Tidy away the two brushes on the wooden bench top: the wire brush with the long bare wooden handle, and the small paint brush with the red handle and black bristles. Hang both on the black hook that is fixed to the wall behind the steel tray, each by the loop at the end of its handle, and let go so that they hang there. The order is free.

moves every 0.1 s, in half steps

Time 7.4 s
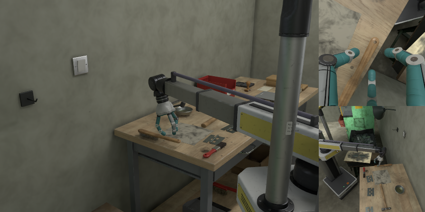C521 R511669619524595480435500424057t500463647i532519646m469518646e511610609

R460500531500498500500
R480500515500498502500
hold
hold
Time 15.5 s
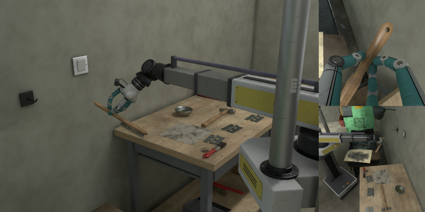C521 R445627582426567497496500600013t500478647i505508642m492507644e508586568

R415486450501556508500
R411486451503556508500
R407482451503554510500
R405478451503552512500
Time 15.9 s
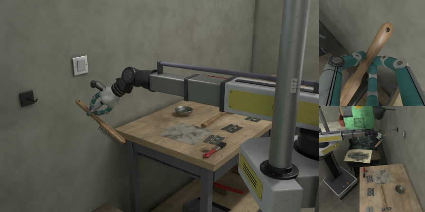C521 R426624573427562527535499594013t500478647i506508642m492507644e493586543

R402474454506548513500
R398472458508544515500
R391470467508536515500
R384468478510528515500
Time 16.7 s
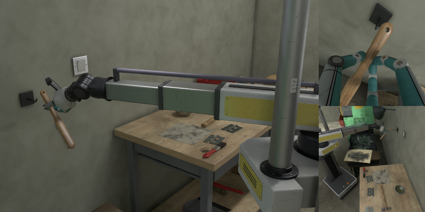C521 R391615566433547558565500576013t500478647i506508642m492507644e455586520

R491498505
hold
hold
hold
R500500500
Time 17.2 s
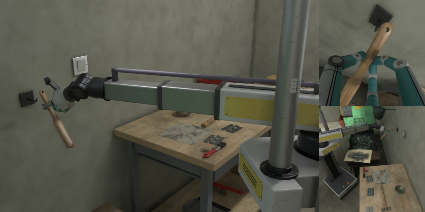C521 R390615567433547558565500576013t500478647i506508642m492507644e454586520

R496502499498502498500
R492504497
R487506496498502496500
R487508496495500495500
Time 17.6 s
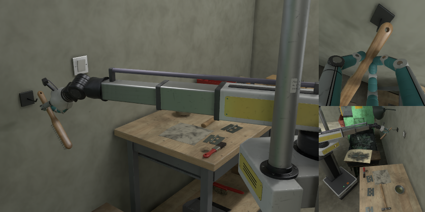C521 R389615566434548558566500575013t500478647i506508642m492507644e452586520

R488510498495500495500
R490510501496500497500
R492510503496502497500
R494508503
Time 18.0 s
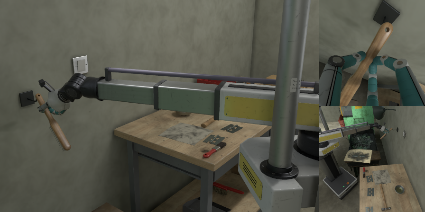C521 R386618566437553557567500574013t500478647i506508642m492507644e448585521

R494504503498500496500
R496504502
hold
hold
hold
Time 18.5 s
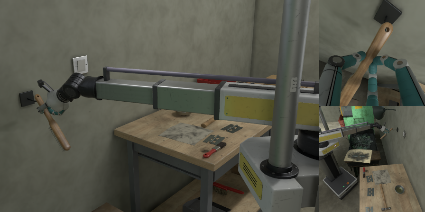C521 R386618567437554556567500575013t500478647i506508642m492507644e447585522

R499504506
R497506510498500498500
R497504508
R499502504
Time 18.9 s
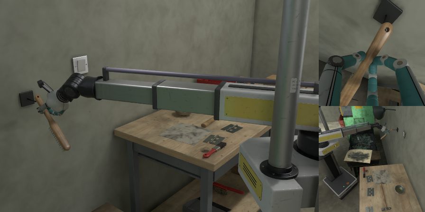C521 R385619568438555556567500575013t500478647i506508642m492507644e446585523

R498502502498500496500
R496506502
R496506502
R498504502498500498500
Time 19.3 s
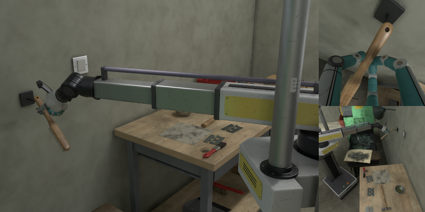C521 R384620569439556555567500575013t500478647i506508642m492507644e445585524

R498502502
hold
hold
hold
R502502502500496498500
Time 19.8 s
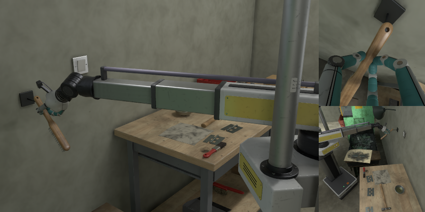C521 R384620569439557555566500575013t500478647i506508642m492507644e444585524

R501504506503492494500
R501504510505490491500
R501506512505490491500
R501506512505490491500
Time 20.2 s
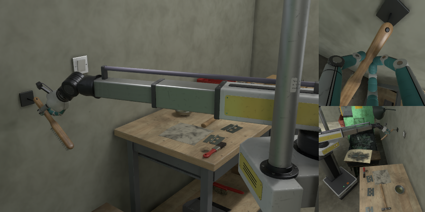C521 R384621571438559552561494579013t500478647i506508642m492507644e445585527

R501504512505488491500
R501504512505488491500
R501504510505490491500
R501504506503494494500
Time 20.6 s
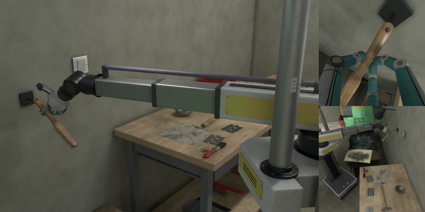C521 R384622573438560550555488583013t500478647i506508642m492507644e445585531

R499504504503498494500
R497506504501502494500
R493508505499504494500
R491510505496506497500
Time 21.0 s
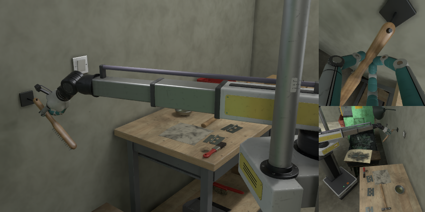C521 R383623574440562551555485582013t500477647i506508642m492507644e443585531

R490508503494508497500
R492508501492510499500
R490508497490510503500
R490508497489510505500
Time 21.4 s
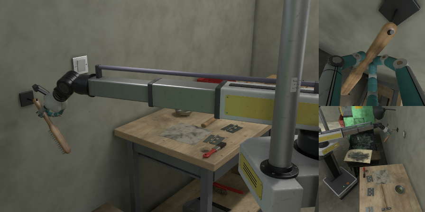C521 R381625574443564551560490579013t500478646i506508643m492507644e439585531

R488506498489510505500
R490506497489510505500
R490506499487510506500
R488506499487510506500
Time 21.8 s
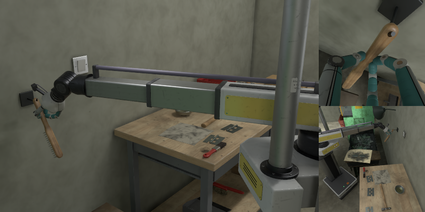C521 R380626573444566550565498576013t500478646i506507643m492507644e437585531

R488506499487508506500
R488504501487508508500
R486506504487508508500
R484506504485506508500
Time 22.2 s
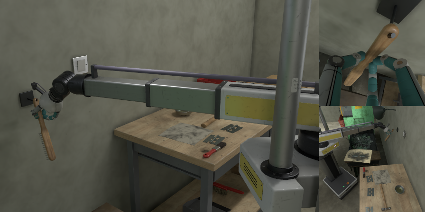C521 R378626572443567547570510571012t500478646i506507642m492507644e435585532

R500502502500500500500
hold
hold
R498500502
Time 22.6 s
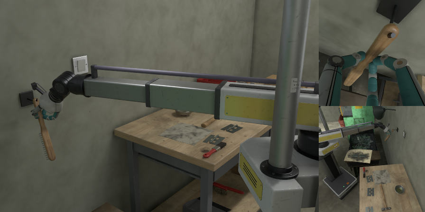C521 R378626572443567548570509571012t500477646i506507642m492507644e435585532

hold
R500500500
Rt499527485i501487497m508485490
Rt500513494i500496499m503492496
Rt500499500i500499500m499500500
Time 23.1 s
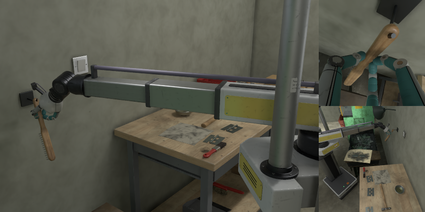C521 R378626572443567548570508571013t500478646i506508642m492507644e435585532

Ri501500500
Rt500499500m499500500
Ri502500500m499501500
Rt500499499i503500500m498501500
Rt500495500i509503502m493503501
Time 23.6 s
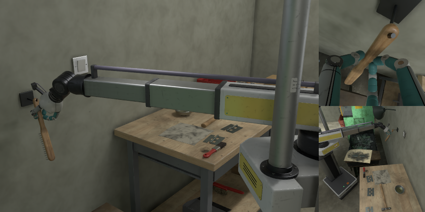C521 R378626572443567548570509571016t500475647i506509642m491508644e435585532

Rt500490500i519507504m486507502
R500500500t500489500i523509504m484508502
Rt500490500m485508502
Rt500495500m490505501
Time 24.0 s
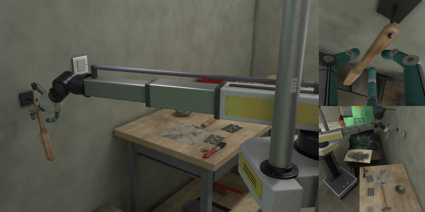C521 R378627573443567548570509571051t500463647i528517646m474516646e435585532

Rt500499500
Rt500502500m497501500
hold
hold
R516486496507500507500t500501500
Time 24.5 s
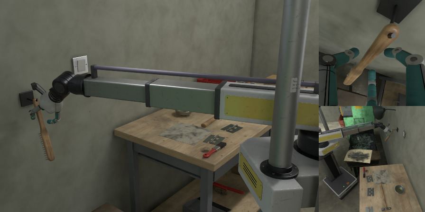C521 R378627572443567548570509571058t500463647i531518646m469519647e435585532

R530470496514500514500
R529456508517500520500
R517454526519500520500
R509460537516500518500
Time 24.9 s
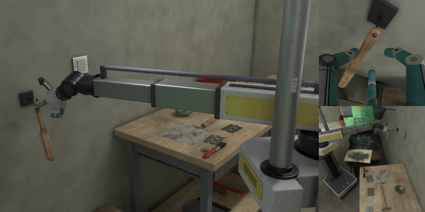C521 R382619575436554554569509572057t500463647i531518646m468519647e444585530

R504468536512500513500
R499482528507500507500
R495494521
R492500513500500500500
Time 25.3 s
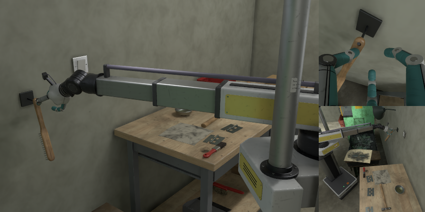C521 R382614581433547557568509573057t500463647i531518646m468519647e446585534

R491502509
hold
hold
R500500500500500500500
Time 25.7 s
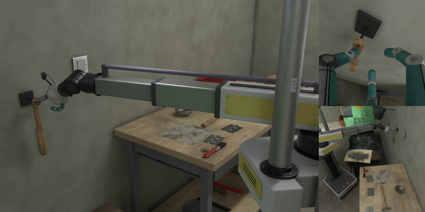C521 R381615582433548557568509573057t500463647i531518646m468519647e444585535

hold
hold
hold
hold
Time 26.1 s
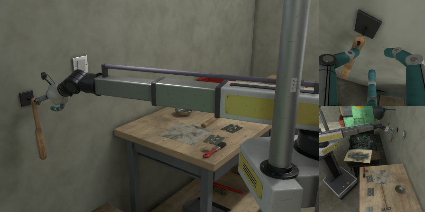C521 R381615582433548557568509573057t500463647i531518646m468519647e444585535

hold
hold
hold
hold
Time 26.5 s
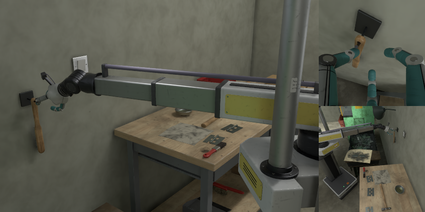C521 R381615582433548557568509573057t500463647i531518646m468519647e444585535

hold
hold
hold
hold
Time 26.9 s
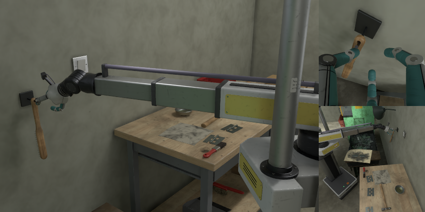C521 R381615582433548557568509573057t500463647i531518646m468519647e444585535

hold
hold
hold
hold
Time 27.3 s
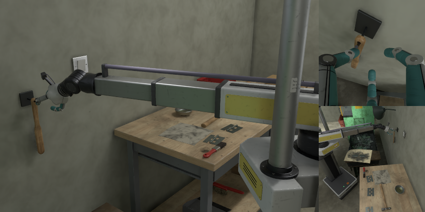C521 R381615582433548557568509573057t500463647i531518646m468519647e444585535

hold
hold
hold
hold
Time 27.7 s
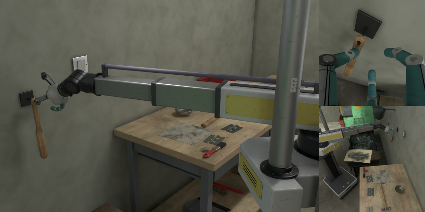C521 R381615582433548557568509573057t500463647i531518646m468519647e444585535

hold
hold
hold
hold
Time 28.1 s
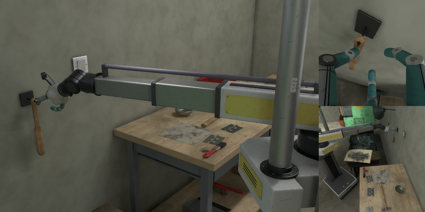C521 R381615582433548557568509573057t500463647i531518646m468519647e444585535

hold
hold
hold
hold
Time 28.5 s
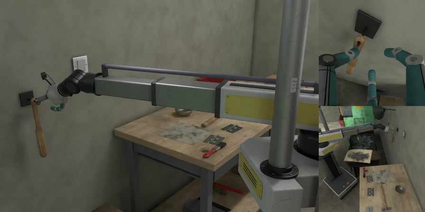C521 R381615582433548557568509573057t500463647i531518646m468519647e444585535

hold
hold
hold
hold
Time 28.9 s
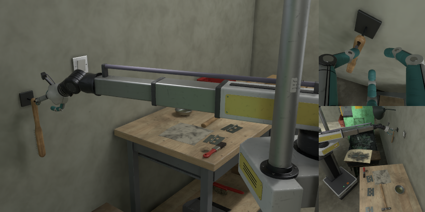C521 R381615582433548557568509573057t500463647i531518646m468519647e444585535

hold
hold
hold
hold
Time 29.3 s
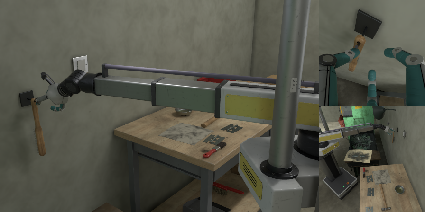C521 R381615582433548557568509573057t500463647i531518646m468519647e444585535

hold
hold
hold
hold
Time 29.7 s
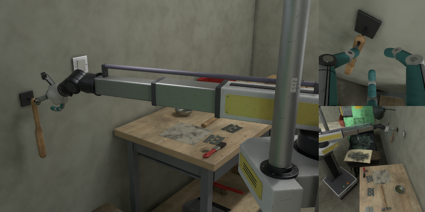C521 R381615582433548557568509573057t500463647i531518646m468519647e444585535

hold
hold
hold
hold
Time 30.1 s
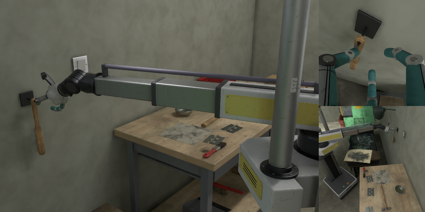C521 R381615582433548557568509573057t500463647i531518646m468519647e444585535

hold
hold
hold
hold
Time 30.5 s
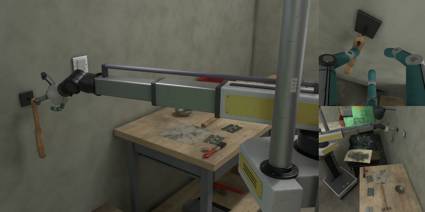C521 R381615582433548557568509573057t500463647i531518646m468519647e444585535

hold
hold
hold
hold
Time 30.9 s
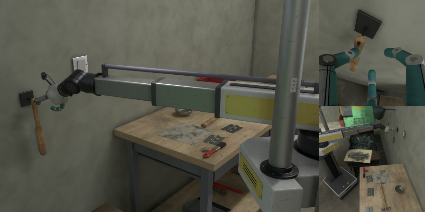C521 R381615582433548557568509573057t500463647i531518646m468519647e444585535

hold
hold
hold
hold
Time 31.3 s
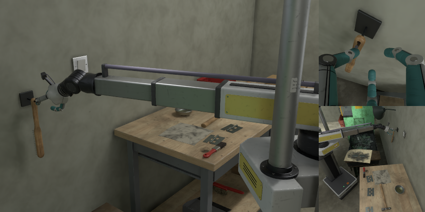C521 R381615582433548557568509573057t500463647i531518646m468519647e444585535

hold
hold
hold
hold
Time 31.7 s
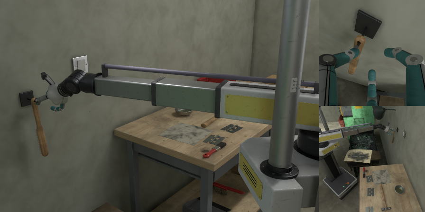C521 R381615582433548557568509573057t500463647i531518646m468519647e444585535

hold
hold
hold
hold
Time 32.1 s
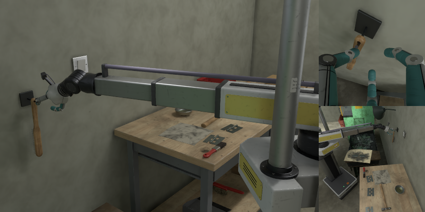C521 R381615582433548557568509573057t500463647i531518646m468519647e444585535

R528502478
R559504454498498498500
R589506437498498496500
R605512437497498492500
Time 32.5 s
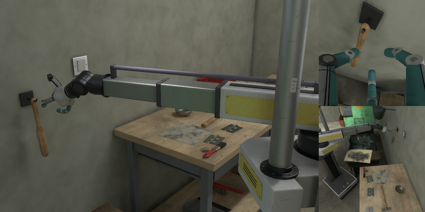C521 R389615576433549556568509573057t500463647i531518646m468519647e455585528

R614522442496496486500
R617526449496494482500
R620530459497494478500
R621534467499492474500
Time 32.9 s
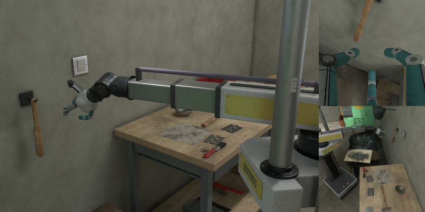C521 R416621563437558552566503575057t500463647i531518646m468519647e476585519

R624536477499488472500
R625536484500486470500
R626534492502482469500
R627530498504478469500
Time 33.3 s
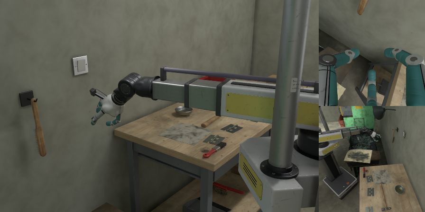C521 R442628559446570547557489582057t500463647i531518646m468519647e497585517

R630524506506476471500
R630518512511474474500
R629512518517472474500
R628508524521470473500
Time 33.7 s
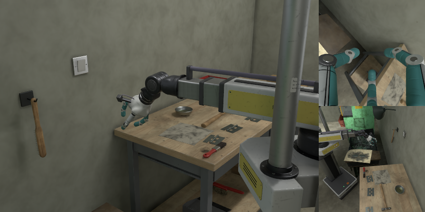C521 R470632562451576543537473589057t500463647i531518646m468519647e519585520

R628506528523468473500
R627504533525466471500
R625504537528466468500
R624504539528466464500
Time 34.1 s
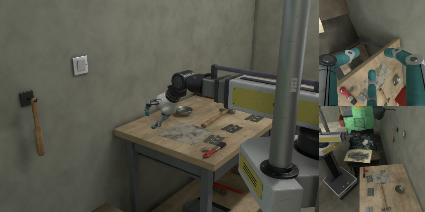C521 R497633568456578545507453588057t500463647i531518646m468519647e540585522

R622504543530466462500
R621504547527466460500
R619506552523466459500
R618512554517466458500
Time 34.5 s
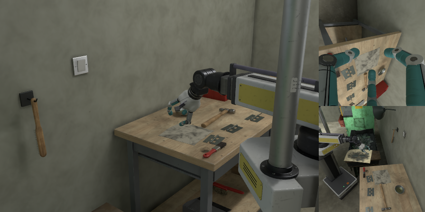C521 R523634578466579550471440575057t500463647i531518646m468519647e557585526

R610524555503466455500
R599536554488470453500
R587542554474472457500
R579542551463476460500
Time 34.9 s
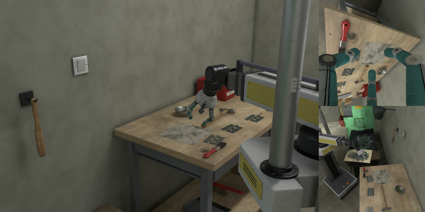C521 R544641589481590539439458567057t500463647i531518646m468519647e566585542

R568536548456480467500
R558526543452484472500
R542514533459490481500
R529506521470496488500
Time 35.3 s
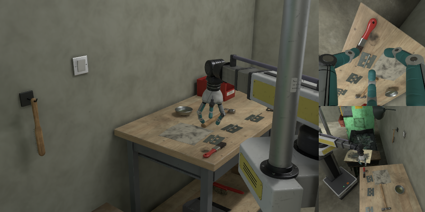C521 R557647597497600508425493566057t500463647i531518646m468519647e567585569

R513502508483500492500
R504500503494500497500
R500500500
hold
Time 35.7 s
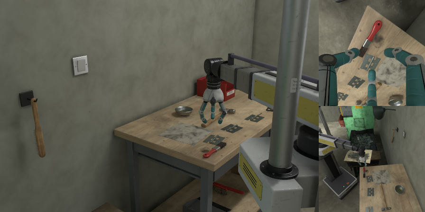C521 R559647598500600500425500566057t500463647i531518646m468519647e567585574

hold
hold
hold
hold
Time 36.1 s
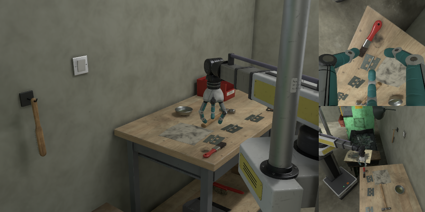C521 R559647598500600500425500566057t500463647i531518646m468519647e567585574

hold
hold
hold
R500500500
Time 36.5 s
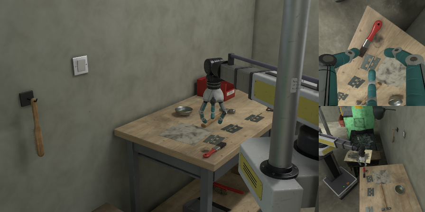C521 R559647598500600500425500566057t500463647i531518646m468519647e567585574

R500508500e498508500
R500522500e498522500
R500538500e500536500
R500550500e500544500
